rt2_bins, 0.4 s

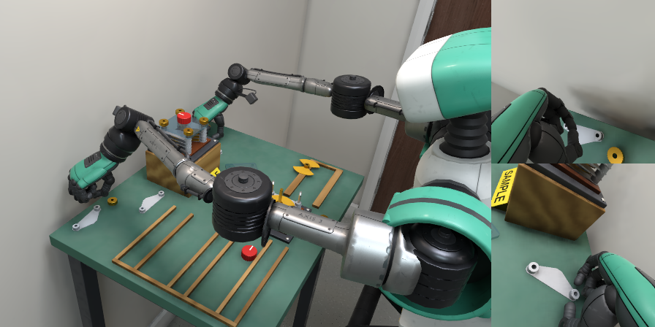R 723 -207 -4, 0 1 -100, 50 87 1, 15, tips 17 26 106, 17 68 107, 6 43 75, -10 40 66, -21 39 60. L 756 216 46, 0 0 -100, -65 -76 0, 0, tips 18 -39 106, 19 -51 107, 7 -43 68, -10 -41 61, -21 -40 55. Base. Camera 127 748 709, 36 -74 -57, -87 -48 8

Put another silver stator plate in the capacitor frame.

0 128 128 128 128 128 128 234 128 132 128 128 123 128 128 128 128 128 128 128 128 128 128 128 128 128 128 128 128 254 128 128 128 128 128 128 128 128 128 128 128 128 128 128 128 128 128 128
